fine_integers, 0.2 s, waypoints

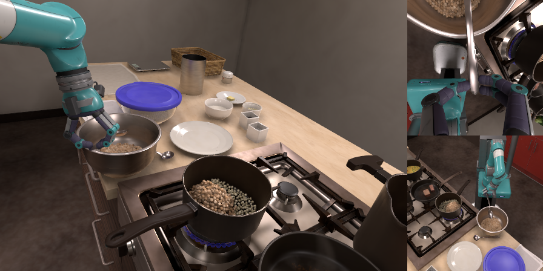R 382 -44 1078, -8 -28 -96, 24 -93 26, 11, tips 0 -14 108, 10 11 109, -10 12 108. Camera -5 -336 1402, 85 16 -51, 26 -96 12
38216,-4433,107837,28410,3371,-1588,1133,0,-1428,10812,967,1113,10877,-967,1178,10828

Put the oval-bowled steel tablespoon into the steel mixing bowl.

39683,-3739,106310,26317,4790,-4990,0,0,-1029,10612,967,813,10777,-967,922,10739
